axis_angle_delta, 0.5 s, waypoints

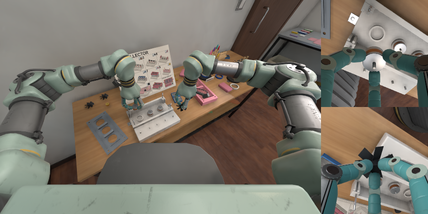R 479 -122 131, -3 6 -100, -49 87 7, 11, tips 0 -12 145, 13 7 146, -12 7 146. L 458 136 146, -1 -1 -100, 100 -1 -1, 28, tips 0 21 146, 19 -11 145, -20 -11 146. Base. Head 0 52. Camera 102 1 592, 61 0 -79, 0 -100 0

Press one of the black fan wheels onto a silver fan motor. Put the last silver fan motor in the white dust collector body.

right position: 0.0 -0.1 0.0; gripper: 0.0; thumb: 0.0 0.7 -0.3; index: -1.7 -0.6 -0.9; middle: 1.7 -0.6 -0.9
left position: 0.4 -0.2 -8.5; rotation: 0.71 0.69 -0.13 0.1; gripper: 1.4; thumb: 0.0 -1.0 -0.4; index: -1.4 0.6 -0.6; middle: 1.4 0.7 -0.7
base: 0.0 0.0 0.0
